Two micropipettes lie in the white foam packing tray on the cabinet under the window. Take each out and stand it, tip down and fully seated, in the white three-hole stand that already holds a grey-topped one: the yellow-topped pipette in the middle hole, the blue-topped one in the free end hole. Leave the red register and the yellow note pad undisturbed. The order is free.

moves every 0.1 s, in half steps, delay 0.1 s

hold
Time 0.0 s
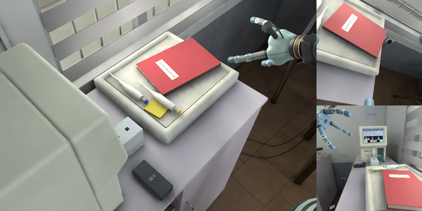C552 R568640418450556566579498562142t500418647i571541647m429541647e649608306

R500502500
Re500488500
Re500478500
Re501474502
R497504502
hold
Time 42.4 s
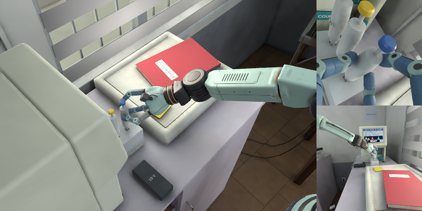C552 R472681390412548500499498600029t500473647i518512645m484510645e597618350

R503500500t500496500i504502500m496502500
Rt500492499i510504500m490506501
R504500499i510504501m490506502
R510500500t500497500m492505502
R518498501t500501500m495503501
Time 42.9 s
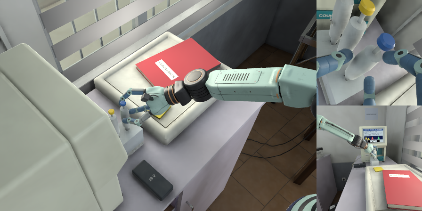C552 R473681390412548500499498600049t500464647i528516646m474516646e598617350

R537492500
R556488498t500495500i506503500m493504500
R567484500t500482500i516509500m484509500
R573480501i516509500m484509500
R574472500
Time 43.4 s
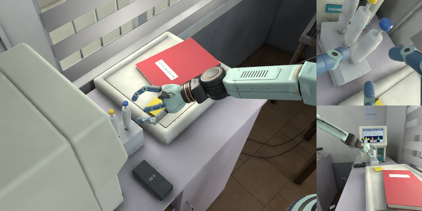C552 R487678390412547500499497600072t500455647i537521647m463522647e606613347

R574466500
R569466499
R559470499
R541480502
R524488502
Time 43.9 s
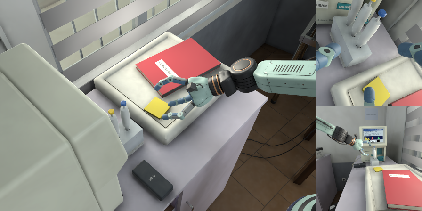C552 R506669390412547500499497600088t500448647i545526646m455526647e622606339

R510494500
hold
hold
hold
hold
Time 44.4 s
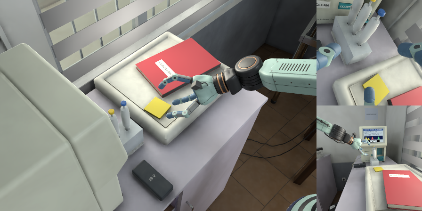C552 R507668390412548500499497600088t500448647i545526646m455526647e623605338

hold
hold
hold
hold
hold
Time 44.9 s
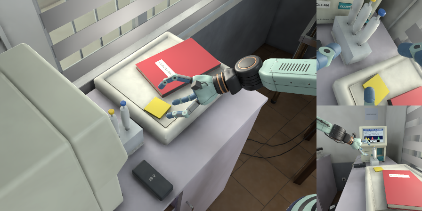C552 R507669390412548500499497600088t500448647i545526646m455526647e623605338

hold
hold
hold
hold
hold
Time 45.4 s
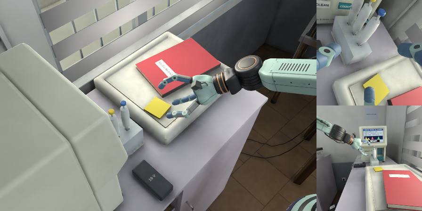C552 R507669390412548500499497600088t500448647i545526646m455526647e623605338

hold
hold
hold
hold
hold
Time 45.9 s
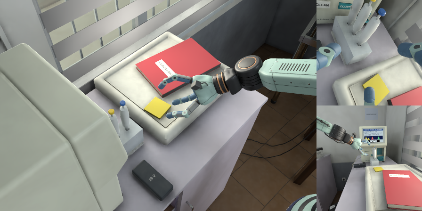C552 R507669390412548500499497600088t500448647i545526646m455526647e623605338

hold
hold
hold
hold
hold
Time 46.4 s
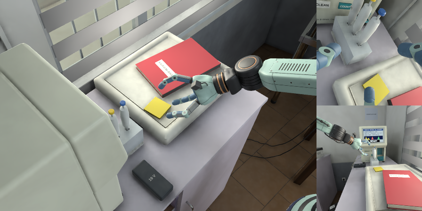C552 R507669390412548500499497600088t500448647i545526646m455526647e623605338

done
